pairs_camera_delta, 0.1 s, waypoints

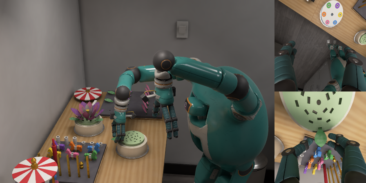R -103 225 1914, -15 93 34, 37 37 -85, 40, tips 0 -29 145, 12 29 146, -12 28 146. L 91 111 1356, 2 90 44, -36 -40 84, 126, tips 0 75 145, 12 -74 147, -12 -74 147. Base. Camera 1148, -2 -89 -45

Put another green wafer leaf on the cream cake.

R: position x=+0 y=-6 z=-3 rotation rx=-0.2 ry=+0.0 rz=+0.0 grip=+4 thumb thumb_x=+0 thumb_y=-3 thumb_z=+0 index index_x=+0 index_y=+2 index_z=+0 middle middle_x=+0 middle_y=+3 middle_z=+0 | L: position x=+0 y=+0 z=+1 rotation rx=+0.4 ry=-0.3 rz=+0.3 | base forward=+1 left=+0 turn_left=+0.0
